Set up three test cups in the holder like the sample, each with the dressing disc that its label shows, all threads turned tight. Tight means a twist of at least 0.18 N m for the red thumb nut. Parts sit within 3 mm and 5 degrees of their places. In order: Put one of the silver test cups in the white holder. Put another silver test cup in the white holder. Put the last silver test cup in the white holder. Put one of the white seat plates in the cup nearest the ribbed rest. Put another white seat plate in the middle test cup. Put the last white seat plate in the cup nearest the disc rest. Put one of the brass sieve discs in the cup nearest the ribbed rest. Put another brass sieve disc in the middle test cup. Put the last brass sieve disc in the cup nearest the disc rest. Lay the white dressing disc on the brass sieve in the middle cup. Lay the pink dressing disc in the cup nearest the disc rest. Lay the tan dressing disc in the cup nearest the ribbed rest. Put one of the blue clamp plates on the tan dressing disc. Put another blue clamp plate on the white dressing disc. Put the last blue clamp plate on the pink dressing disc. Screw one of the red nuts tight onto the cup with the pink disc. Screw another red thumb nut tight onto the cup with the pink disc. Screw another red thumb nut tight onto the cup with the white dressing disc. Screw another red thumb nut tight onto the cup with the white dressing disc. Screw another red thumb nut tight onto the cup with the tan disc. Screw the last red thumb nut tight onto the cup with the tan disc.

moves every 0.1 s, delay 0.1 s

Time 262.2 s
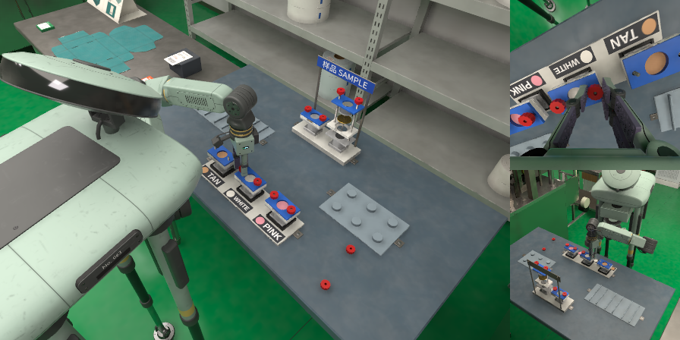C546 R488702440500600500470500595024e409663478

R501500500500501500513
hold
hold
hold
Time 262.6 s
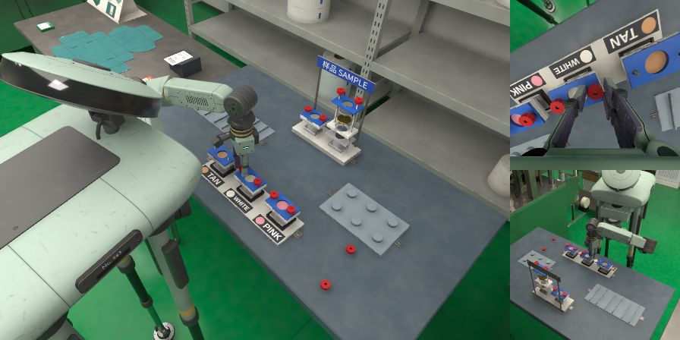C546 R488702440500600500471500596032e409664478

R500499500
R500494499e499493497
R501486497500497500505
R507476489500490500500
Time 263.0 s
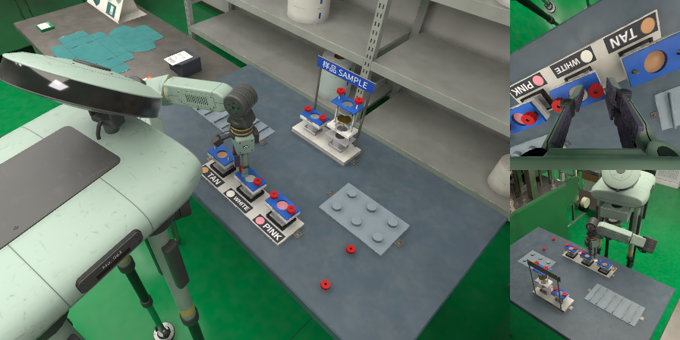C546 R488700440500600500471500596037e409663477

R514470479500482500500
R522474468500472500500e530460491
R526482461500465500500e545474498
R529489457500462500500e557484502
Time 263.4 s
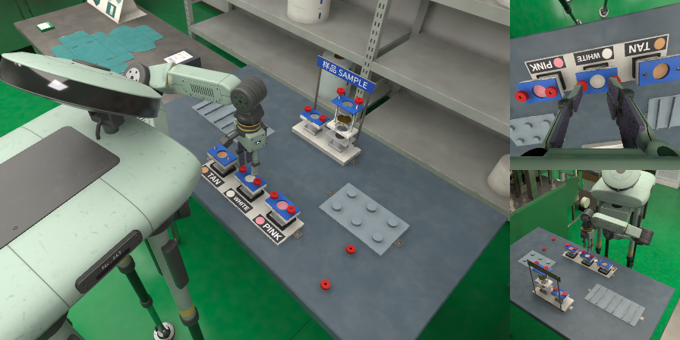C546 R495689429500600500442500581042e416649474

R529494455500461500500e561490501
R530498454500459499500e563492497
R530501454499459499500e564495493
R530505454499459499500e564498490
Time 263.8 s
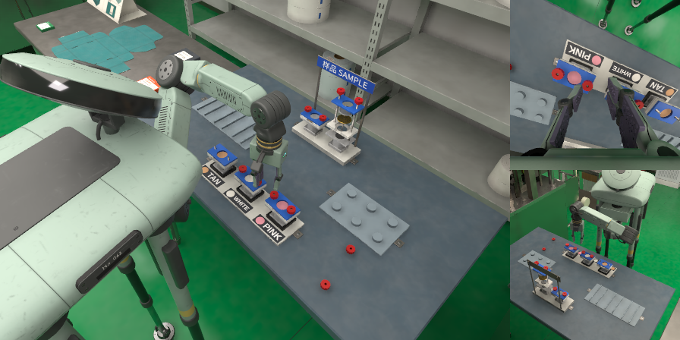C546 R508687410500600501407499536042e442643473

R531507454499459499500e565503486
R530509455500460499500e564507482
R530511455499460499500e563512478
R530513456499461499500e561517476
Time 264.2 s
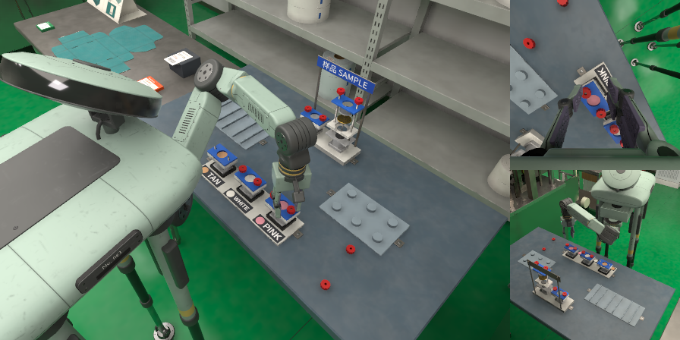C546 R520690391500600501403500478042e470642467

R530515456499460499500e562523471
R529517456500461500500e555522469
R529520456500461500500e547517466
R528523458500463499500e539515467
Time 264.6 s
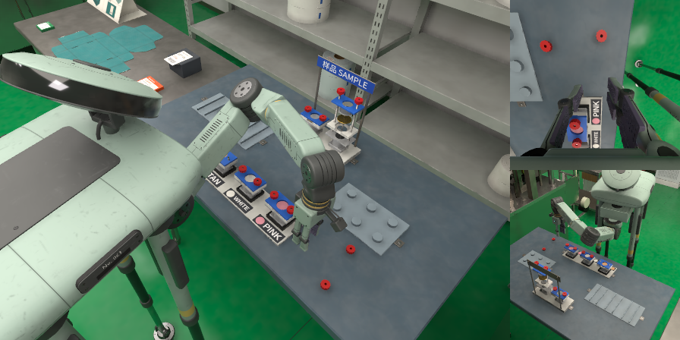C546 R533696372499600501430500428042e495650455

R527527461499465498500e533515469
R521528470499472499500e523511475
R516528477500479499500e516508481
R510523487500487499500
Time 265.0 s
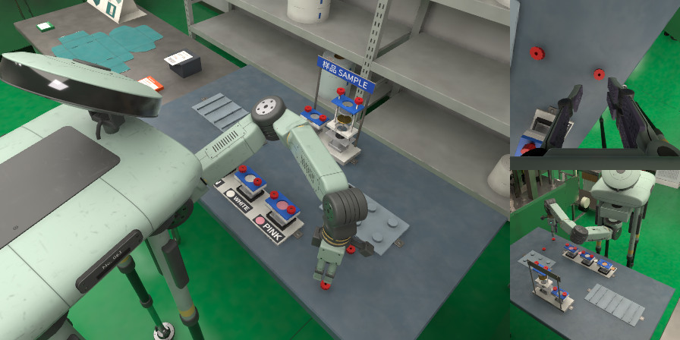C546 R543707357499600500470500405042e509655441

R504516495
R502508500
hold
R500501501
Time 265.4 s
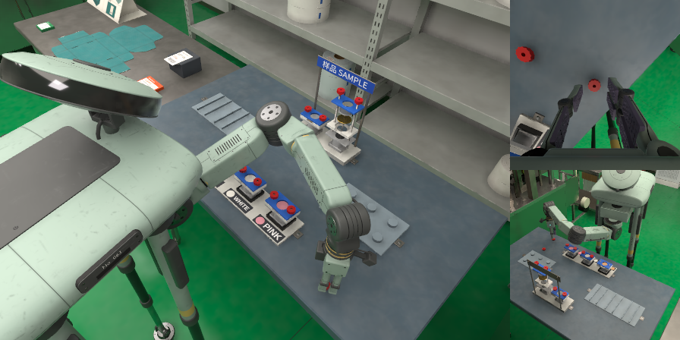C546 R544712354500600500477500403042e512657438

R500501501500499500500
R500500500
R500500500500500500500
hold
R499505501
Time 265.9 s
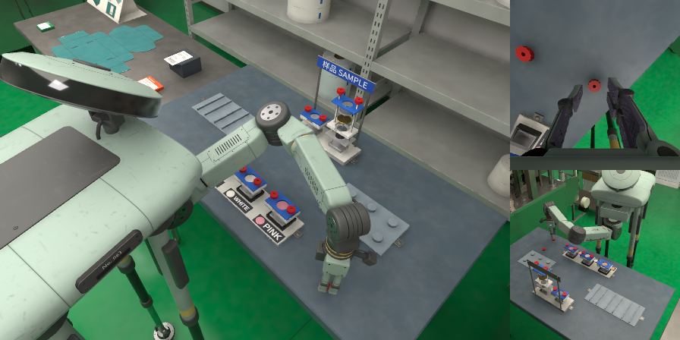C546 R544712354500600500478500403042e512657438

R498509501
R498515501
R498517501
R499515500
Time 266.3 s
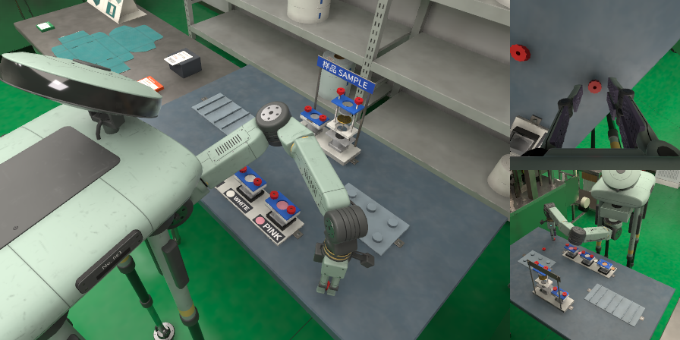C546 R544716355500600500478500403042e512658439

R500510500
R500505500
R500502500
hold
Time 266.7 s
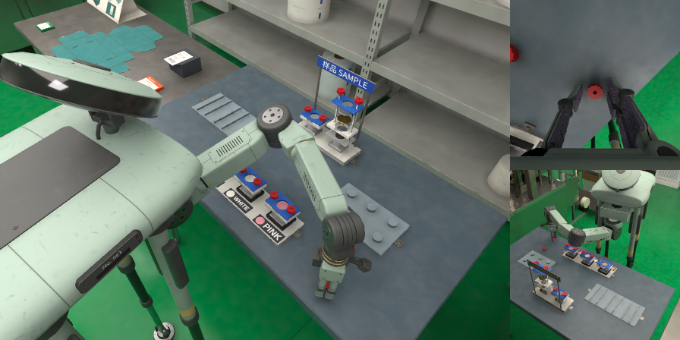C546 R543721355500600500477500403042e513660439

R500500500500500500474
hold
hold
hold
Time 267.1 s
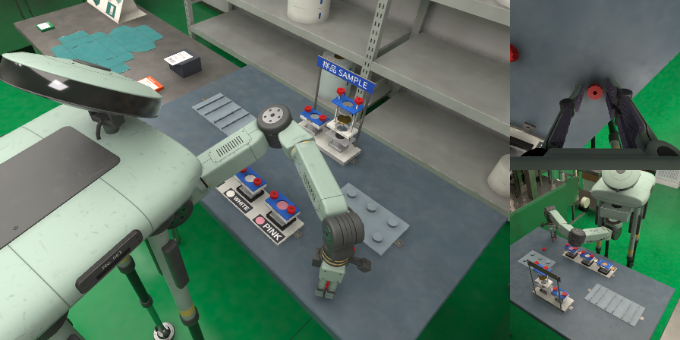C546 R543721355500600500477500403035e513660439

hold
hold
hold
hold
